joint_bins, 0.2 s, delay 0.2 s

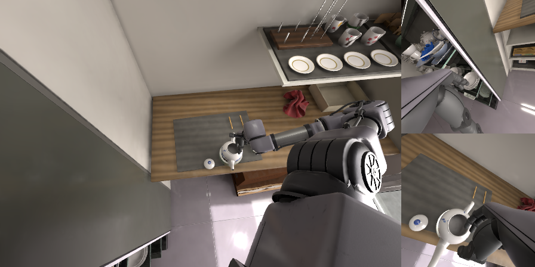R joints -57 57 128 20 -65 108, 176 -420 212, -18 40 -90, 36 -83 -44, 39, tips 15 20 125, 23 74 125, 5 74 125, -11 41 65, -27 38 59. L joints -53 3 115 1 -30 2, 130 280 110, -9 0 -100, -100 0 9, 96, tips 15 12 123, 26 -105 124, 5 -106 125, -16 -106 122, -40 -102 103. Torso joints 745. Base. Head -60 63. Camera 192 -54 988, 23 -39 -89, -86 -51 0

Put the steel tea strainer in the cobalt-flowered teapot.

136 99 112 103 121 128 192 128 122 128 129 134 128 128 134 128 128 128 128 128 128 128 128 127 128 128 128 127 255 128 128 128 128 128 128 128 128 128 128 128 128 128 128 128 128 128 128 128 128 128
